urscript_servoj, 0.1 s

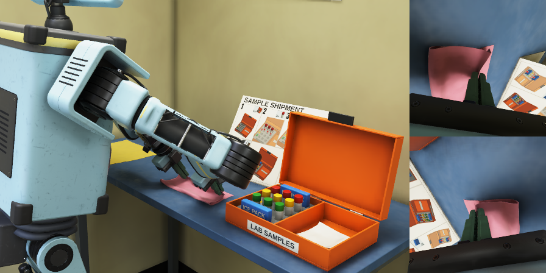R joints 62 45 -85 116 24 -66 -11, 453 -161 34, 57 13 -81, -82 0 -58, 3. L joints 74 21 -99 105 26 -74 5, 454 19 33, 57 -12 -81, 82 1 57, 2. Torso joints 510. Base. Camera -535 -1215 636, 63 72 -28, 76 -65 2
servoj([1.0883, 0.7916, -1.4895, 2.0245, 0.4121, -1.1442, -0.1913]) # right
rq_move(249) # right
servoj([1.2860, 0.3650, -1.7208, 1.8269, 0.4490, -1.2880, 0.0871]) # left
rq_move(250) # left
set_torso([0.510])
set_base([0.000, 0.000, 0.0000])

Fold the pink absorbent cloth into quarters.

servoj([1.0951, 0.7789, -1.4855, 1.9874, 0.4255, -1.1248, -0.2081]) # right
rq_move(250) # right
servoj([1.2849, 0.3596, -1.7187, 1.7973, 0.4515, -1.2659, 0.0753]) # left
rq_move(252) # left
